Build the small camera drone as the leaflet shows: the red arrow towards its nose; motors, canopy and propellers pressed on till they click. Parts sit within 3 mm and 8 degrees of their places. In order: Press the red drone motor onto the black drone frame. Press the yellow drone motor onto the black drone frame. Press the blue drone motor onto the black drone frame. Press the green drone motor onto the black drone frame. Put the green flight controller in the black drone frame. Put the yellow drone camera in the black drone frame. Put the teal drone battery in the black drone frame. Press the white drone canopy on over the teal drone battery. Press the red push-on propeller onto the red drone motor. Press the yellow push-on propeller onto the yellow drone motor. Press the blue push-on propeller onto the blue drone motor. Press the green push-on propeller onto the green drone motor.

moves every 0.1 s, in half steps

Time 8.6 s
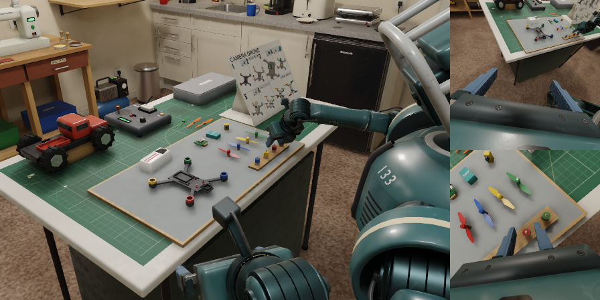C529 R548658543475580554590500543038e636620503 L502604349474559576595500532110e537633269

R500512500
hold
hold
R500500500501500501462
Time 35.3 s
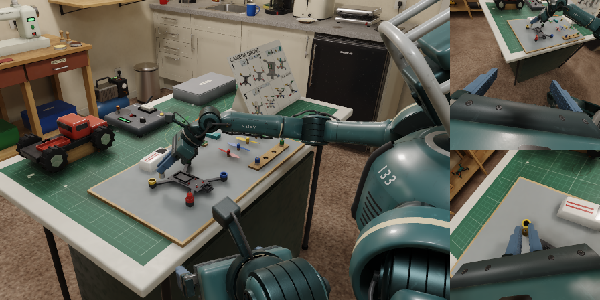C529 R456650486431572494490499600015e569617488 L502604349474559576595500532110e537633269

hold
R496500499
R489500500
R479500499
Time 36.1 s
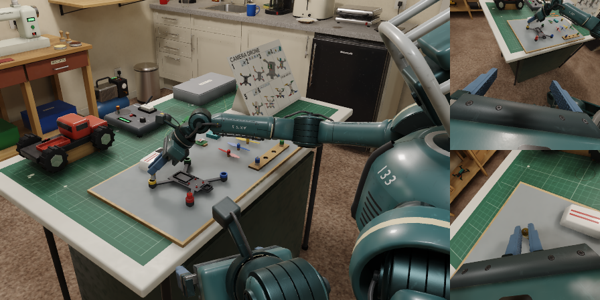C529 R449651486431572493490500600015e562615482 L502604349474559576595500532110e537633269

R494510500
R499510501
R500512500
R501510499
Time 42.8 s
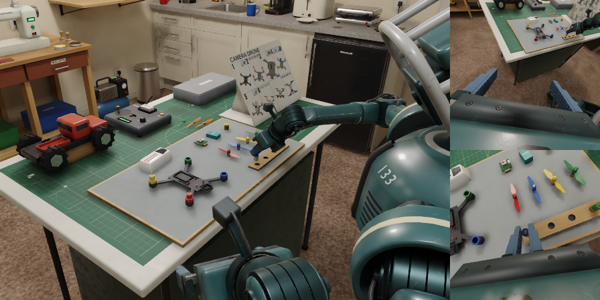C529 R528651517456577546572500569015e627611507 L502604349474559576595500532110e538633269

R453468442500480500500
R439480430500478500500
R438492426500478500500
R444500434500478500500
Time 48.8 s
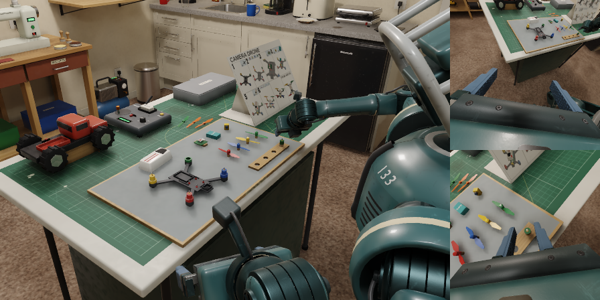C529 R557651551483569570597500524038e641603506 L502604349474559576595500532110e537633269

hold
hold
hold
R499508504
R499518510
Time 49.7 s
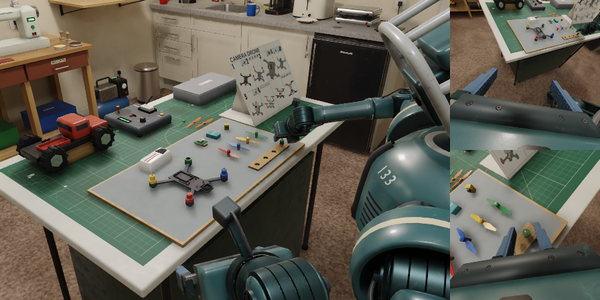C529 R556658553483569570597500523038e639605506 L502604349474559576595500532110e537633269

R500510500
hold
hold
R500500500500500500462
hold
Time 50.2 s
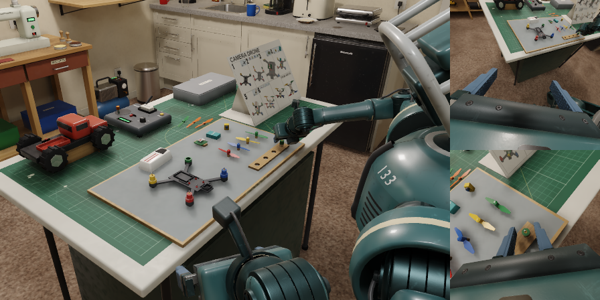C529 R556659553483569570597500523032e639606506 L502604349474559576595500532110e537633269

hold
hold
hold
hold
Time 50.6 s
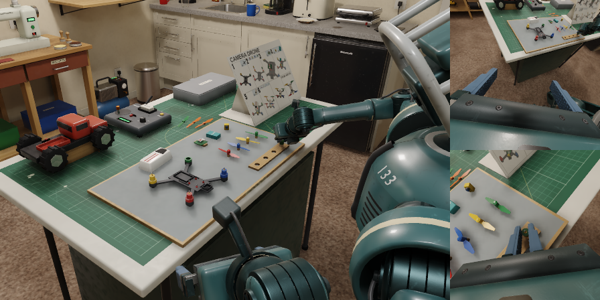C529 R556659553483569570597500523015e639606506 L502604349474559576595500532110e537633269

R500498500
R500486500
R499474499500498500500
R487470493500492500500
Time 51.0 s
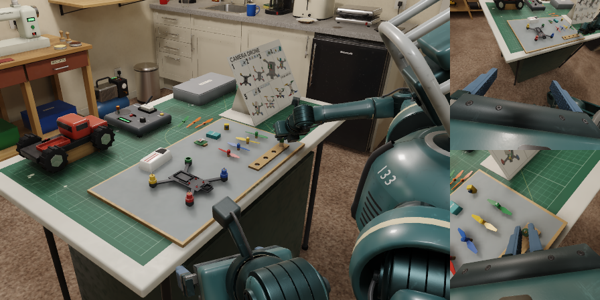C529 R556656553482569570597500524015e639605506 L502604349474559576595500532110e537633269

R473470488500484500500
R448474476500478500500
R425478466500472500500
R408482458500470500500
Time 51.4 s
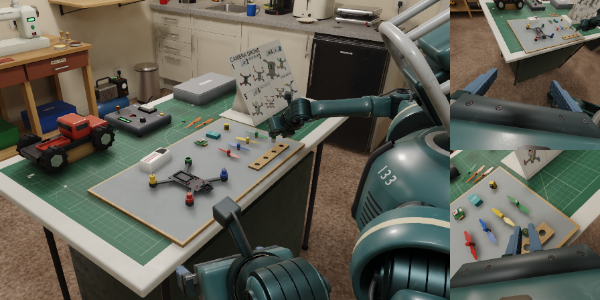C529 R545650548472569566592500539015e636606507 L502604349474559576595500532110e537633269

R404486454500470500500e445522506
R404490454500470500500
R404494454500470500500
R402498453499470501500
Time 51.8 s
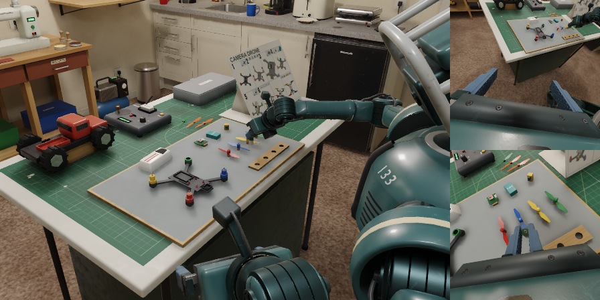C529 R524648538458570558581500559015e622612508 L502604349474559576595500532110e537633269

R402498453499470501500
R403498451500468500500
R403500451501468501500
R405504453501470501500
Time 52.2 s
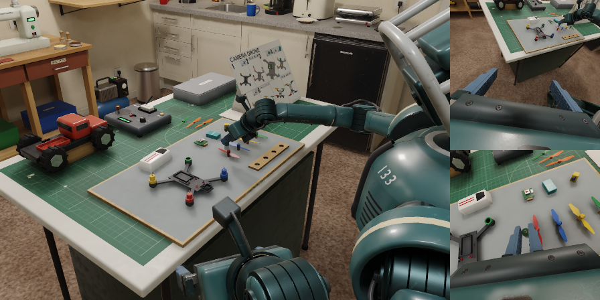C529 R502648528445570546564500576015e607616506 L502604349474559576595500532110e537633269

R408504455500470500500
R418506459499470501500
R434508463499472501500e457498487
R454506473500476500500
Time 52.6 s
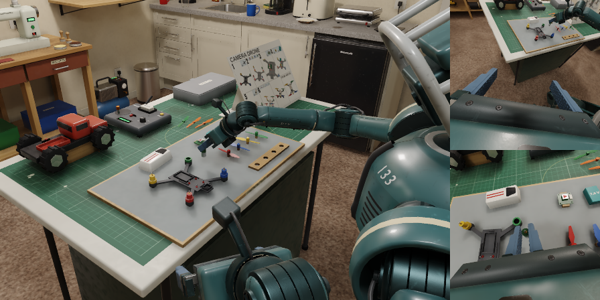C529 R484649518436570533546500589015e594617502 L502604349474559576595500532110e537633269

R470504483500480500500
R486504492
R496502499
R500500500
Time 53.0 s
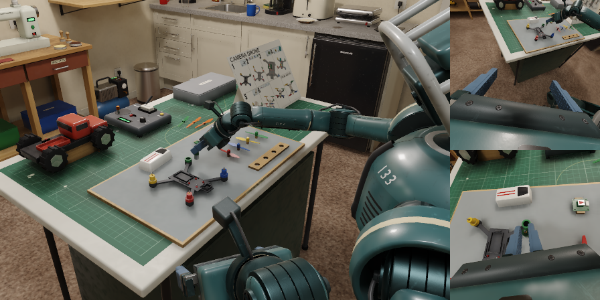C529 R480650516434570527538500593015e592617502 L502604349474559576595500532110e538633269

hold
R500500500
R493502504
R485502508500498500500
R476502511
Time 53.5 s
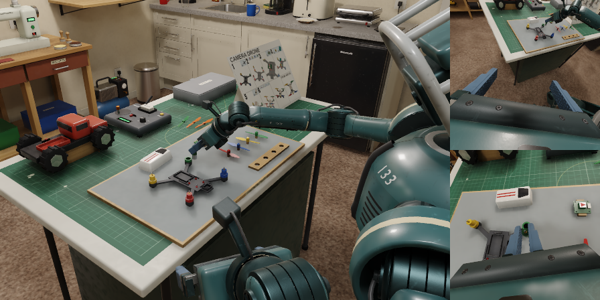C529 R478650517433570527537500593015e590617501 L502604349474559576595500532110e538633269

R471504514
R474506511
R485506508
R493508504
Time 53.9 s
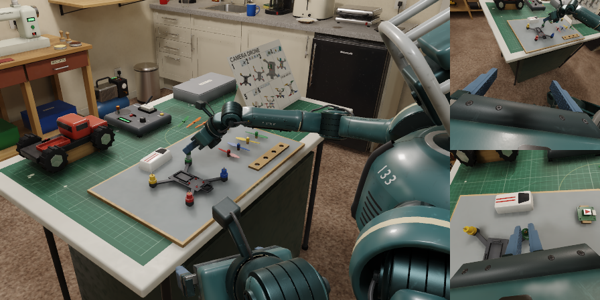C529 R473651520433570527537500593015e585617499 L502604349474559576595500532110e538633269

R497510500
R500512500
R501512501
hold
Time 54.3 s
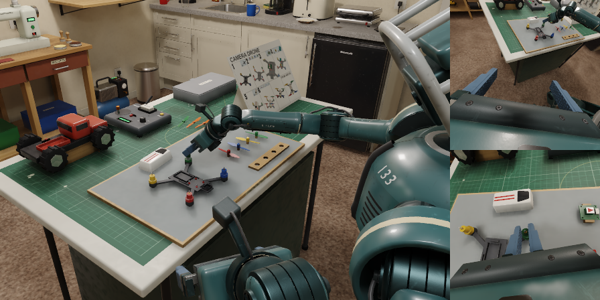C529 R473654520433570527537500593015e585618498 L502604349474559576595500532110e538633269

hold
hold
R500508500
R500516500
R500524500
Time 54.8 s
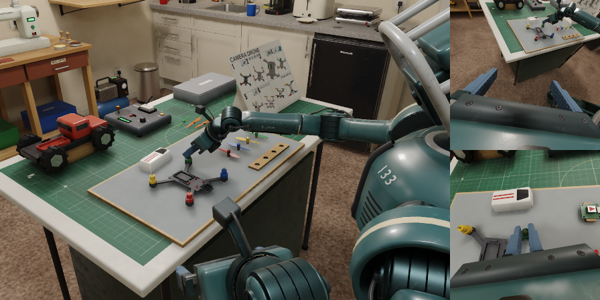C529 R473655520433569527537500593015e585619498 L502604349474559576595500532110e538633269

R500530500
R500542500
R503550500
R503546500
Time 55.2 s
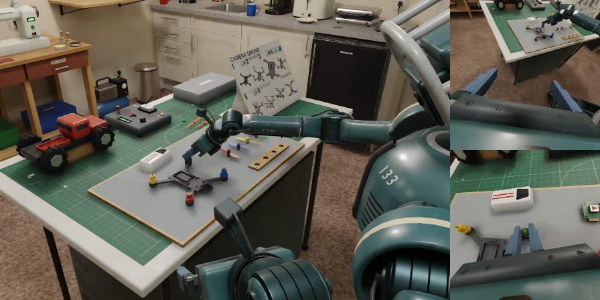C529 R473657520431567527537500593015e585620497 L503604349474559576595501532110e538633269

hold
hold
R503520500
R503504500497500494514
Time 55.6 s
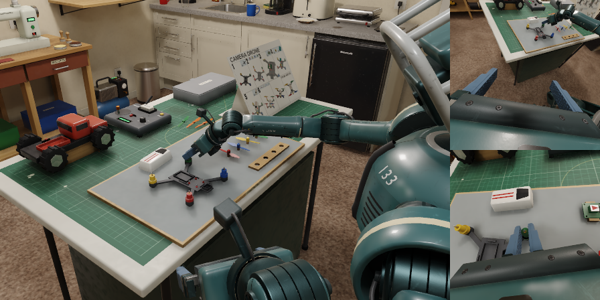C529 R473657520432568527537500593015e585620498 L502604349474559576595500532110e538633269

R503502500
R503500500
hold
R499496499
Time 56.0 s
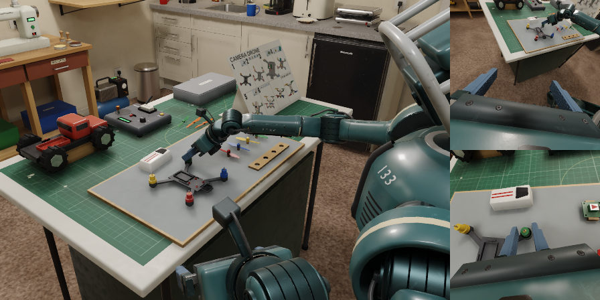C529 R473657520433569527537500593029e585620498 L502604349474559576595500532110e537633269

R499488499
R503476500
R514470505
R526472510
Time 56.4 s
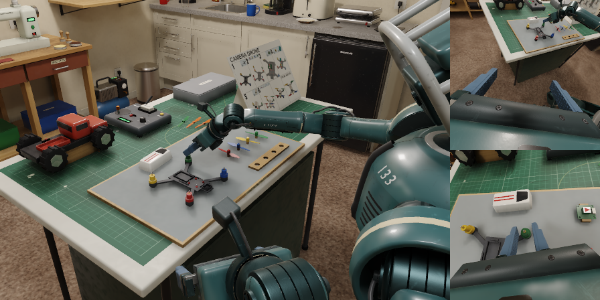C529 R475652520433569527537500593029e586618499 L502604349474559576595500532110e538633269

R534478513500492497500
R541486511501480496509
R547490514501472496500
R553494514501466496500
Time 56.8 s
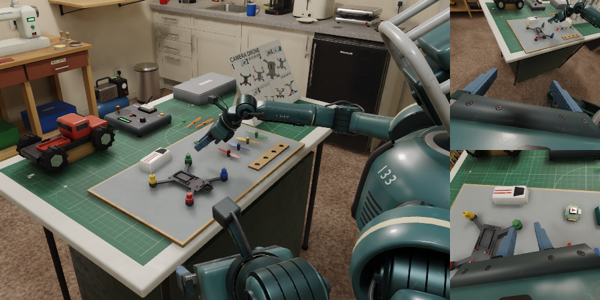C529 R485649523431571517522498598038e595616503 L502604349474559576595500532110e538633269

R554494512501462496500
R554496512500462494500
R553498514500462494500
R554500515501464496500
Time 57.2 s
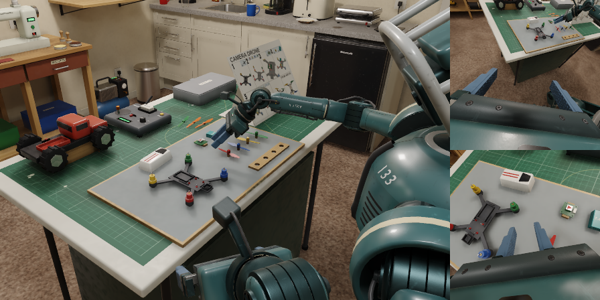C529 R497648526432574498494497600038e605614506 L502604349474559576595500532110e538633269

R557500515503464494500
R559500513503462494500
R556502514501462496500
R556504514500462494500
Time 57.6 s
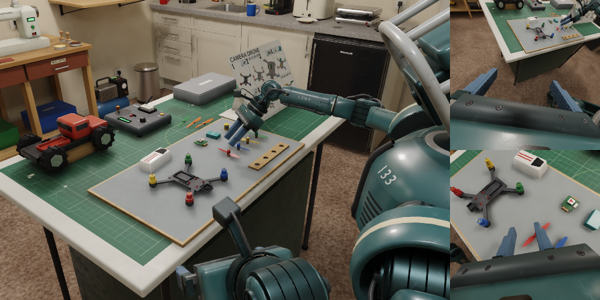C529 R509648529438576481466497594038e611612507 L502604349474559576595500532110e538633269

R556506514501462493500
R551506512503464494500
R546506510501464496500
R541506508501464496500
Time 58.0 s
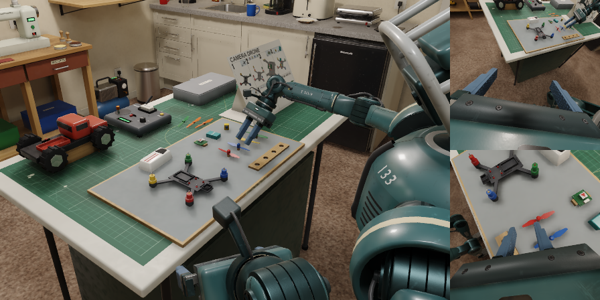C529 R520650532449579466442498581038e610611508 L502604349474559576595500532110e538633269

R533506506503464494500
R528508505503464494500
R521506503501468496500
R516504501501476496500
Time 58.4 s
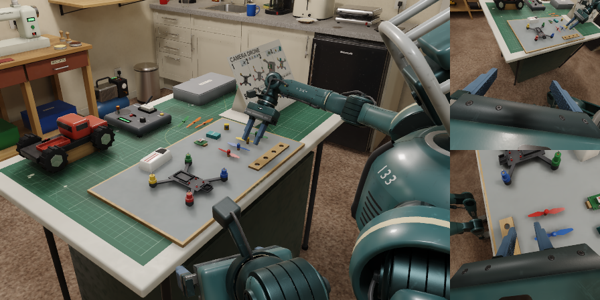C529 R526651533462581455423499564038e604610507 L502604349474559576595500532110e538633269

R507502498501488496500
R503502500
R500502500500500500500
hold
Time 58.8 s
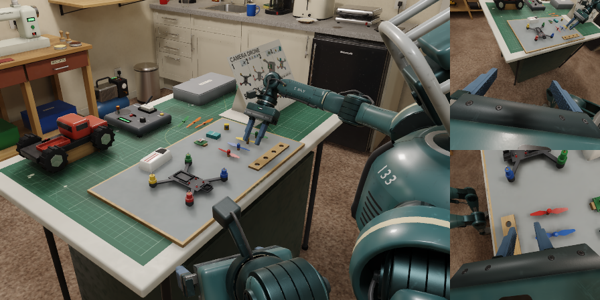C529 R527651533464581454421500561038e601609507 L502604349474559576595500532110e538633269

B501500500
B508499500
R499500501 B520498500
B534497500
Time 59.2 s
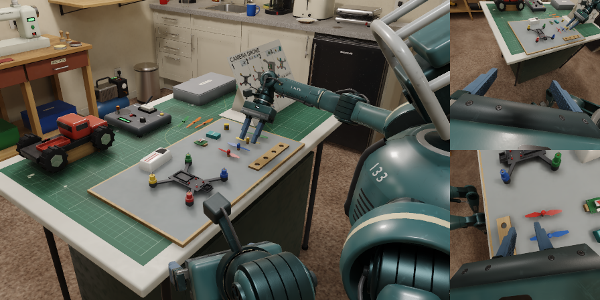C529 R522651536464581454421500562038e598609509 L498604352474559576595501532110e534633271

B547495500
B555494500
B559494500
B558494499
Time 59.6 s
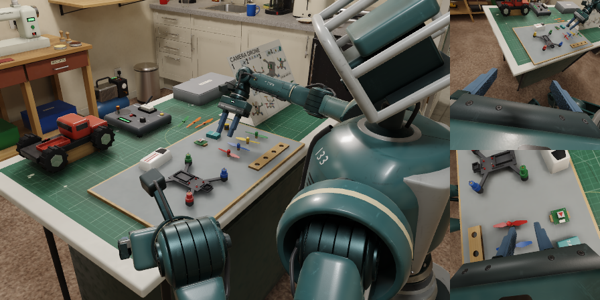C529 R501651550464581454421500562038e579609521 L477604366474559576595500532110e515633284

B554495499
B546496500
B535497500
B522498500
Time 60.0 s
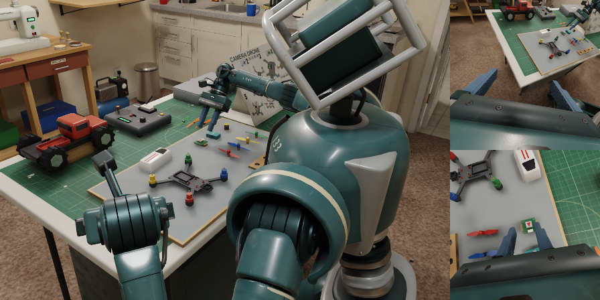C529 R485651560464581454421500562038e561609532 L461604376474559576595500532110e497633295

hold
hold
hold
hold
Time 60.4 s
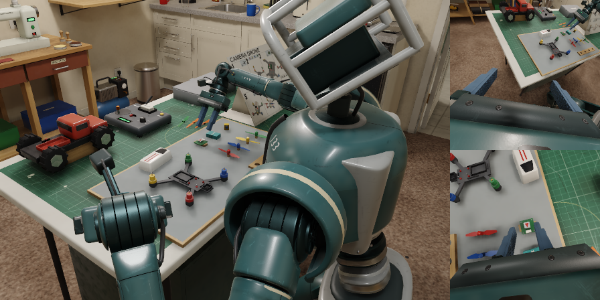C529 R485651560464581454421500562038e560609533 L461604376474559576595500532110e496633296

hold
hold
R499502499
R494512495
R490522488500498500500
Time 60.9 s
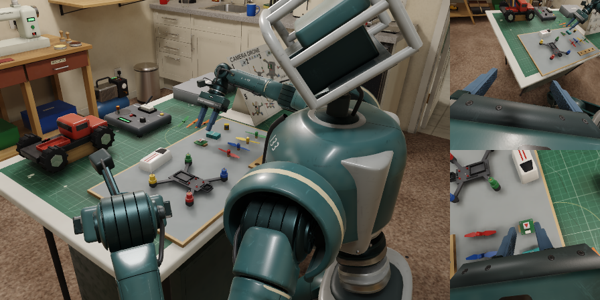C529 R485652560464581454421500562038e559610533 L460604376474559576595500532110e496633296

R485536484500496500500
R485544484500496500500
R490538488
R496526493500498500500
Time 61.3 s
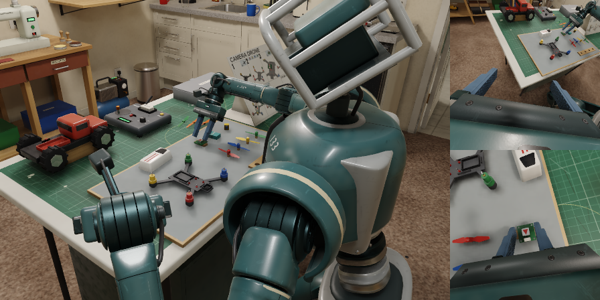C529 R482660556465581453420500560038e557613532 L460604377474559576595500532110e496633296

R499512499
hold
hold
R500500500500500500462
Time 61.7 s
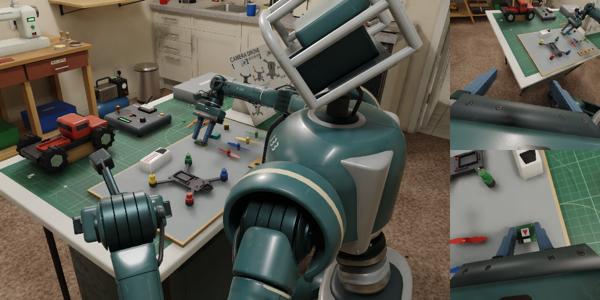C529 R482662556465581453419500559037e557614532 L460604376474559576595500532110e496633296

hold
hold
hold
hold
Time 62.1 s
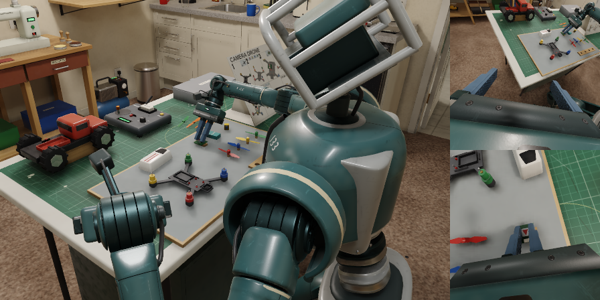C529 R482662556465581453419500559015e557614532 L460604376474559576595500532110e496633296

hold
R499498499
R500486494
R500472489500502500500
R499466477500510500500
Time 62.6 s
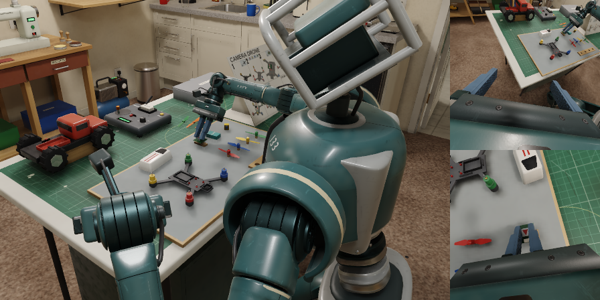C529 R481658554465581454420500560015e559613532 L460604376474559576595500532110e496633296

R499468466500518500500
R498470455500528500500
R497472445500534500500
R498478441499536499500
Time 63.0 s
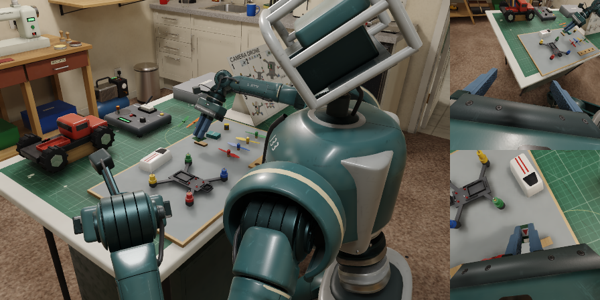C529 R481652543456582464436499577015e573612535 L460604376474559576595500532110e496633296

R496482439499536499500
R496486439500536500500
R498488438499536501500
R499492436499536501500
